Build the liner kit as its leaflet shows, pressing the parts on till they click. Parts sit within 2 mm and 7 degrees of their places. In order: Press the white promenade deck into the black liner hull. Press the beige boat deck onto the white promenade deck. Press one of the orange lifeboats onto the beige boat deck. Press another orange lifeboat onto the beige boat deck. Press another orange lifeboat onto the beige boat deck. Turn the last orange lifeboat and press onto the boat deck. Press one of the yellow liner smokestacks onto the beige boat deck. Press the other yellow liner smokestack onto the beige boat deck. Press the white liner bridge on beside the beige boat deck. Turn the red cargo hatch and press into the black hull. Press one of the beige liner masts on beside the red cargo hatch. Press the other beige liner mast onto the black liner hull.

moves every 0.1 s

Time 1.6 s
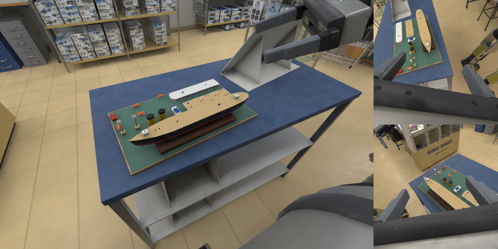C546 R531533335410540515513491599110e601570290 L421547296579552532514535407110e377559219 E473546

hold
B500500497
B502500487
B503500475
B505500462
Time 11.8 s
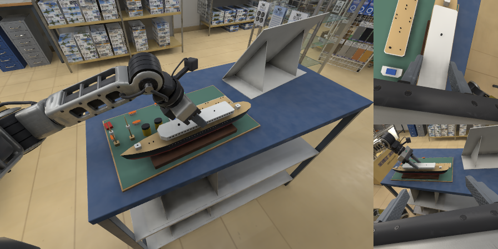C546 R590533288441540570574491567110e615570208 L505589339552581528548500412049e411566305 E513546

hold
L501502500
L501505499
L500505499
L500504500
L500504500
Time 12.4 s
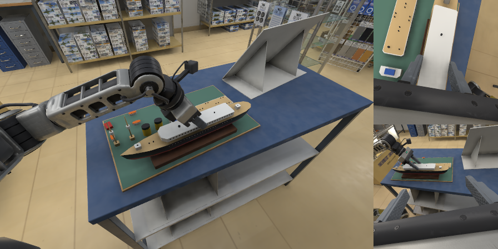C546 R590533288441540570574491567110e615570208 L506590339552581528548500412049e411566305 E513546

L500505500
L500507500
L500509500
L500512500
L500515500
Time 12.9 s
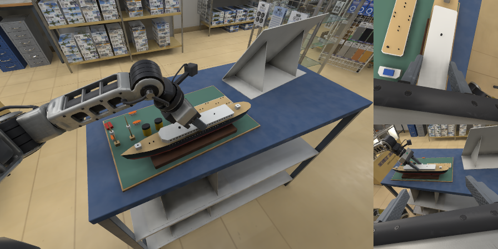C546 R590533288441540570574491567110e615570209 L506592340553580529548500412049e410567305 E513546

hold
hold
L500508500
L500503500
L500501500
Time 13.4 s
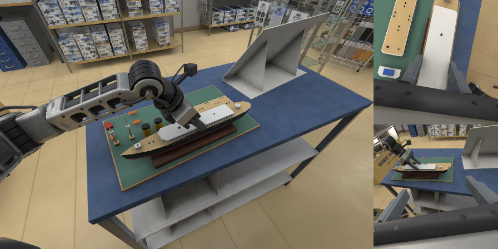C546 R590533288441540570574491567110e615570208 L506592339552580529548500412049e410567304 E513546

L500500500
L500498500
hold
hold
L500497500500500500511
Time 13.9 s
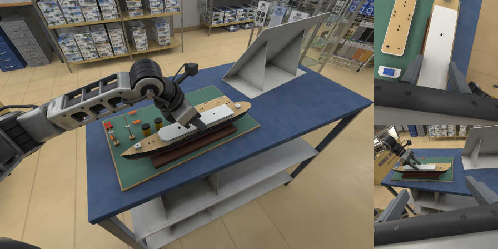C546 R590533288441540570574491567110e615570208 L506592339552581528548500412049e411567304 E513546

hold
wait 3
L500501500
hold
hold
L500484501
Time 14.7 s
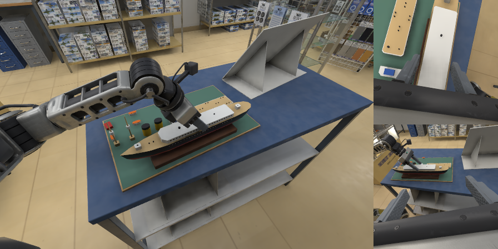C546 R590533288441540570574491567110e615570208 L506591339552581528548500412060e411567305 E513546

L502468505500500500512
L507467520
L512477536
L515493545
L515509548
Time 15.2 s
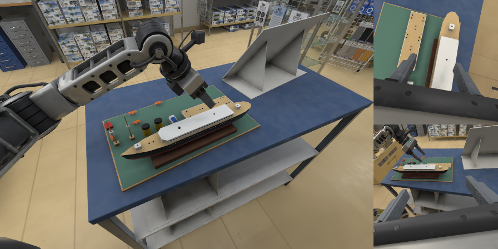C546 R590533288441540570574491567110e615570208 L510579353552581528548500412072e420560312 E513546

L515520548500500500500
L515527546
L513534539
L510540532
L506541520
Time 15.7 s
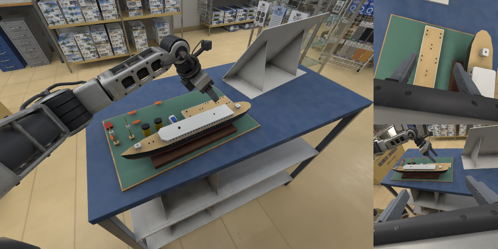C546 R590533288441540570574491567110e615570208 L518594375552581527547499412072e435562315 E513546

L502536510
L500522504
L500508501
hold
hold
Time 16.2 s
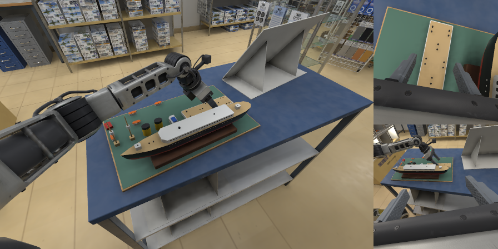C546 R590533288441540570574491567110e615570208 L519604378552581528548500412072e438565314 E513546

L499511500
L500520500
L500518499
L500508500
L500503500
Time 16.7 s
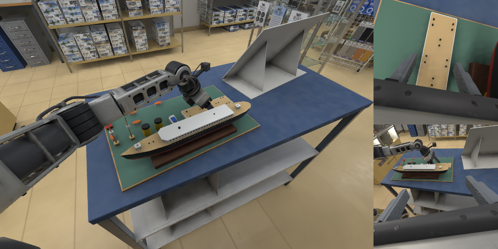C546 R590533288441540570574491567110e615570208 L518610378552581528548500412072e438567312 E513546

hold
hold
L500500500500500500460
L500500500500500500460
L500500500500500500460
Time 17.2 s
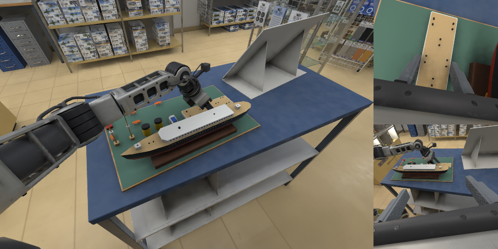C546 R590533288441540570574491567110e615570208 L518610378552581528548500412055e438567312 E513546

L500500500500500500490
L500500500500500500490
L500500500500500500490
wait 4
L500484498
L499467495
L495457488
L492457479
